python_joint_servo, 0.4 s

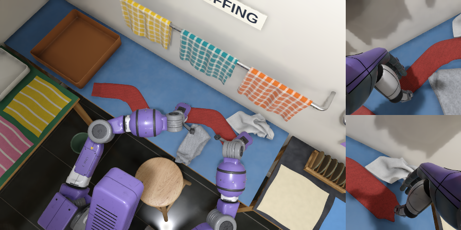R joints 122 30 -60 66 47 -84 42, 739 -224 870, 0 0 -100, 97 -26 0, 36, tips 15 21 124, 21 72 125, 4 72 126, -13 73 122. L joints 144 17 -100 71 71 -76 71, 701 52 874, -1 0 -100, -97 -24 1, 37, tips 15 -21 124, 21 -73 126, 4 -73 125, -12 -73 122. Torso joints 219. Base. Camera 283 -156 2126, 30 19 -93, 57 -82 1
right.servo_j([2.129, 0.525, -1.045, 1.150, 0.818, -1.474, 0.737])
right.gripper.move(0.036)
right.move_thumb(0.015, 0.021, 0.124)
right.move_index(0.021, 0.072, 0.125)
right.move_middle(0.004, 0.072, 0.126)
right.move_ring(-0.013, 0.073, 0.122)
left.servo_j([2.517, 0.293, -1.746, 1.244, 1.247, -1.331, 1.242])
left.gripper.move(0.037)
left.move_thumb(0.015, -0.021, 0.124)
left.move_index(0.021, -0.073, 0.126)
left.move_middle(0.004, -0.073, 0.125)
left.move_ring(-0.012, -0.073, 0.122)
torso.move(0.219)
base.move(0.000, 0.000, 0.000)

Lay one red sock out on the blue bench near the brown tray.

right.servo_j([2.108, 0.430, -1.079, 1.041, 0.713, -1.480, 0.901])
left.servo_j([2.432, 0.227, -1.762, 1.016, 1.201, -1.283, 1.216])
left.move_index(0.021, -0.073, 0.125)
left.move_ring(-0.013, -0.073, 0.122)
